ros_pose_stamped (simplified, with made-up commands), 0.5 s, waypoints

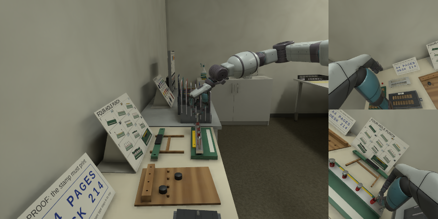R 596 -603 139, 4 0 -100, 100 -1 4, 5, tips 22 39 153, 24 73 155, 9 56 79. L 725 149 589, 0 0 -100, -99 -12 0, 119, tips 22 14 152, 30 -130 154, 6 -130 154. Camera 868 541 479, -7 -96 -26, -100 8 -4
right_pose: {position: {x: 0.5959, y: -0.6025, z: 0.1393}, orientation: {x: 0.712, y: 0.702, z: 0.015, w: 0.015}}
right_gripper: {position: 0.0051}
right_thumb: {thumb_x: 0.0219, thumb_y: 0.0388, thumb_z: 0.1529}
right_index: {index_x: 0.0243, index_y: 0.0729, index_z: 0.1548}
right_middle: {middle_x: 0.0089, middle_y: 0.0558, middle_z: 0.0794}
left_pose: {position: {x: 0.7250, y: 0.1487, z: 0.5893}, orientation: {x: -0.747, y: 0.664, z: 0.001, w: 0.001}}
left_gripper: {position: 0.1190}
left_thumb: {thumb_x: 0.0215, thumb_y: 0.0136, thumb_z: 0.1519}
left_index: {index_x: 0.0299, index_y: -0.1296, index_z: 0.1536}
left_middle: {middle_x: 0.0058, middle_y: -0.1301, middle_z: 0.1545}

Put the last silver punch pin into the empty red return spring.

right_pose: {position: {x: 0.5952, y: -0.6033, z: 0.1265}, orientation: {x: 0.712, y: 0.702, z: 0.015, w: 0.014}}
right_gripper: {position: 0.0000}
right_thumb: {thumb_x: 0.0228, thumb_y: 0.0447, thumb_z: 0.1516}
right_index: {index_x: 0.0252, index_y: 0.0668, index_z: 0.1530}
right_middle: {middle_x: 0.0089, middle_y: 0.0558, middle_z: 0.0796}
left_pose: {position: {x: 0.7248, y: 0.1489, z: 0.5894}, orientation: {x: -0.747, y: 0.664, z: 0.001, w: 0.001}}
